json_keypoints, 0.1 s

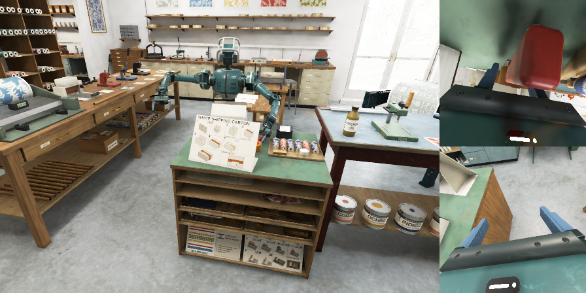R 594 -439 188, 79 21 -58, 25 -97 0, 110. L 682 332 27, 66 -42 -62, 54 84 1, 57. Base. Camera 2348 365 786, -88 -17 -44, -19 98 1
{"right": {"points": [498.9, -464.1, 257.6, 577.1, -376.3, 188.4, 609.9, -501.6, 187.9]}, "left": {"points": [602.4, 382.3, 101.4, 702.6, 364.0, 27.3, 660.8, 299.3, 26.8]}, "base": [0.0, 0.0, 0.000]}

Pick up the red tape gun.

{"right": {"points": [498.9, -464.0, 257.7, 577.1, -376.3, 188.5, 609.9, -501.6, 188.0]}, "left": {"points": [602.4, 382.4, 101.8, 691.6, 347.4, 27.3, 671.5, 316.3, 27.0]}, "base": [0.0, -0.1, 0.000]}
